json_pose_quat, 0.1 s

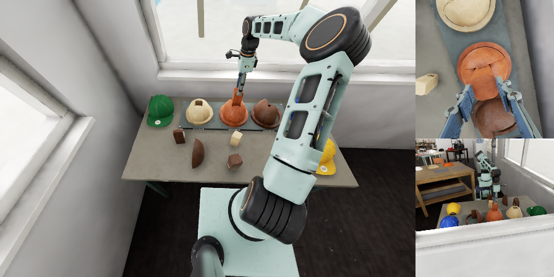R 636 -13 231, 0 0 -100, 100 0 0, 45. Base. Camera -11 138 731, 53 2 -85, 4 -100 0
{"arm": {"position": [0.636, -0.013, 0.231], "rotation": [0.000, -0.706, -0.708, -0.002], "gripper": 0.045}, "base": [0.000, 0.000, 0.000]}

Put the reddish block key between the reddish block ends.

{"arm": {"position": [0.635, -0.013, 0.197], "gripper": 0.031}}
